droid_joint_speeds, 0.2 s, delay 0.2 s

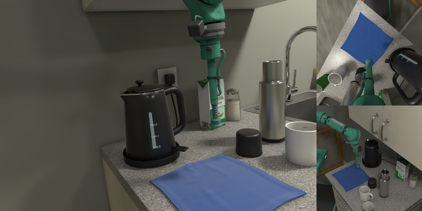R joints 18 11 17 79 -24 82 -41, 597 -172 130, 6 -2 -100, 0 100 -2, 40. Torso joints 518. Camera 41 -218 317, 92 32 -22, 30 -95 -10

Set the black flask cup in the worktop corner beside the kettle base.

[0.08, 0.64, -0.19, -0.64, -0.06, 0.20, -0.16, 0.00, 0.000]
